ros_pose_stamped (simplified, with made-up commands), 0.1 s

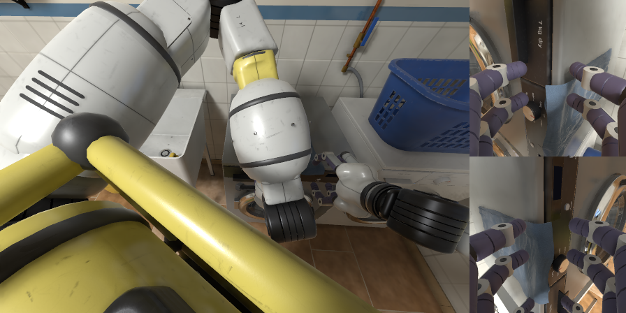R 604 -69 869, 61 38 -70, -59 -37 -71, 68, tips 29 -47 235, 29 47 235, -29 46 235, -29 -47 235. L 504 132 851, 67 37 -64, 56 31 77, 68, tips 29 47 235, 29 -46 235, -29 -47 234, -29 47 234. Camera 134 41 1396, 52 35 -78, 55 -84 0
right_pose: {position: {x: 0.6035, y: -0.0691, z: 0.8686}, orientation: {x: -0.806, y: 0.447, z: -0.188, w: 0.338}}
right_gripper: {position: 0.0680}
right_thumb: {thumb_x: 0.0294, thumb_y: -0.0468, thumb_z: 0.2348}
right_index: {index_x: 0.0295, index_y: 0.0468, index_z: 0.2348}
right_middle: {middle_x: -0.0295, middle_y: 0.0464, middle_z: 0.2347}
right_ring: {ring_x: -0.0295, ring_y: -0.0470, ring_z: 0.2348}
left_pose: {position: {x: 0.5037, y: 0.1315, z: 0.8512}, orientation: {x: 0.461, y: 0.781, z: 0.363, w: 0.215}}
left_gripper: {position: 0.0678}
left_thumb: {thumb_x: 0.0295, thumb_y: 0.0470, thumb_z: 0.2348}
left_index: {index_x: 0.0295, index_y: -0.0464, index_z: 0.2346}
left_middle: {middle_x: -0.0295, middle_y: -0.0468, middle_z: 0.2344}
left_ring: {ring_x: -0.0295, ring_y: 0.0469, ring_z: 0.2343}

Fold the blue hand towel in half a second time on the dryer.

right_pose: {position: {x: 0.5999, y: -0.0365, z: 0.8535}, orientation: {x: -0.798, y: 0.438, z: -0.199, w: 0.364}}
right_gripper: {position: 0.0681}
right_index: {index_x: 0.0295, index_y: 0.0472, index_z: 0.2347}
right_middle: {middle_x: -0.0295, middle_y: 0.0465, middle_z: 0.2346}
right_ring: {ring_x: -0.0295, ring_y: -0.0472, ring_z: 0.2347}
left_pose: {position: {x: 0.5113, y: 0.1364, z: 0.8512}, orientation: {x: 0.464, y: 0.779, z: 0.362, w: 0.217}}
left_gripper: {position: 0.0676}
left_thumb: {thumb_x: 0.0295, thumb_y: 0.0463, thumb_z: 0.2347}
left_index: {index_x: 0.0295, index_y: -0.0465, index_z: 0.2345}
left_middle: {middle_x: -0.0295, middle_y: -0.0463, middle_z: 0.2343}
left_ring: {ring_x: -0.0295, ring_y: 0.0470, ring_z: 0.2342}
